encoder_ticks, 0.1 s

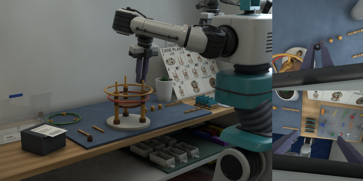R joints 117 46 -94 100 -69 102 -124, 435 -220 303, 0 0 -100, 0 -100 0, 128. L joints 107 42 -106 103 -87 76 -128, 501 183 172, 18 -3 -98, -14 -99 0, 18. Torso joints 388. Base. Camera -804 1261 552, 75 -61 -25, -63 -78 0
3374,2574,982,3190,1264,3205,634,128,3265,2528,844,3224,1059,2916,594,18,388,0,0,2048

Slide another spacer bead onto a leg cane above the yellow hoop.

3374,2574,982,3190,1264,3206,634,128,3305,2607,859,3252,1088,2968,546,0,388,0,0,2048
